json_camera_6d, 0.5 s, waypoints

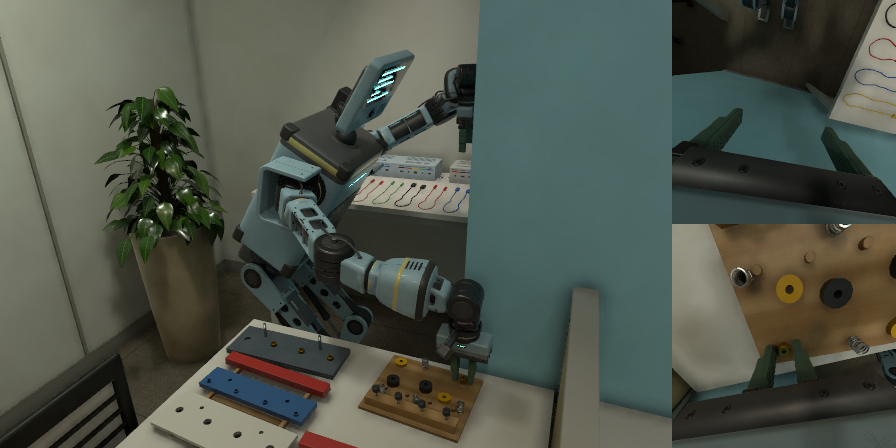R 287 344 1151, 9 89 45, -88 -14 45, 24. L 411 -253 1613, 5 92 38, 41 -37 84, 110. Base. Camera 1547, -5 -92 -38
{"right": {"position": [0.287, 0.344, 1.151], "rotation": [-0.463, 0.436, -0.772, -0.882, -0.140, 0.450], "gripper": 0.024}, "left": {"position": [0.411, -0.253, 1.613], "rotation": [-0.912, -0.117, 0.392, 0.407, -0.367, 0.837], "gripper": 0.110}, "base": [0.000, 0.000, 0.000]}

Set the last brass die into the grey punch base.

{"right": {"position": [0.287, 0.343, 1.152], "rotation": [-0.463, 0.436, -0.772, -0.882, -0.140, 0.450], "gripper": 0.007}, "left": {"position": [0.411, -0.253, 1.613], "rotation": [-0.912, -0.117, 0.392, 0.407, -0.367, 0.837], "gripper": 0.110}, "base": [0.000, 0.000, 0.000]}
